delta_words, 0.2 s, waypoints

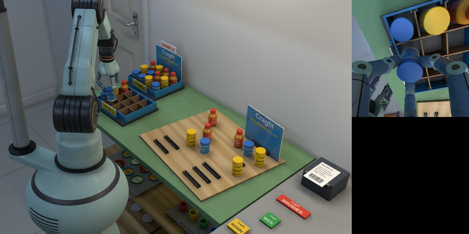R -296 954 1665, 0 100 1, 100 0 -5, 34, tips 0 -25 146, 21 12 146, -23 12 146. Base. Camera 1064, 0 55 83, 100 0 0

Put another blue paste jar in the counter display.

R right 1 down 9 tipaway 1 close 15t500510496i490494495m511492495
